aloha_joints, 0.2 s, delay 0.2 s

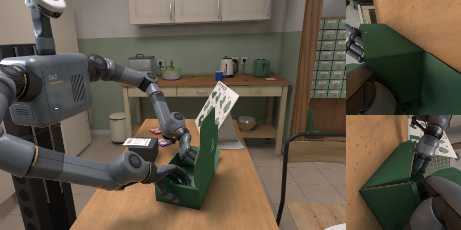R joints 54 62 -88 102 16 -2 10, 594 -83 39, 60 12 -79, 1 99 15, 38, tips 17 22 123, 26 77 124, 6 76 124, -15 72 121. L joints 41 63 -76 99 -9 -7 5, 612 134 33, 82 3 -58, 4 99 11, 0, tips 15 -36 123, 24 -49 124, 6 -49 124, -13 -48 120. Torso joints 654. Base. Camera 834 -729 522, -35 89 -30, 93 36 -3
[0.713, 1.097, -1.334, 1.736, -0.153, -0.122, 0.084, 0.00, 0.015, -0.036, 0.123, 0.024, -0.049, 0.124, 0.006, -0.049, 0.124, -0.013, -0.048, 0.120, 0.949, 1.083, -1.542, 1.772, 0.282, -0.029, 0.171, 0.40, 0.017, 0.022, 0.123, 0.026, 0.077, 0.124, 0.006, 0.076, 0.124, -0.015, 0.072, 0.121, 0.654, 0.000, 0.000, 0.000]

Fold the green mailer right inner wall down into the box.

[0.709, 1.095, -1.330, 1.735, -0.156, -0.123, 0.082, 0.00, 0.023, -0.077, 0.101, 0.022, -0.025, 0.112, 0.006, -0.039, 0.118, -0.013, -0.045, 0.118, 0.947, 1.085, -1.538, 1.776, 0.281, -0.034, 0.172, 0.21, 0.018, 0.032, 0.121, 0.025, 0.065, 0.123, 0.006, 0.070, 0.124, -0.015, 0.067, 0.121, 0.653, 0.000, 0.000, 0.000]
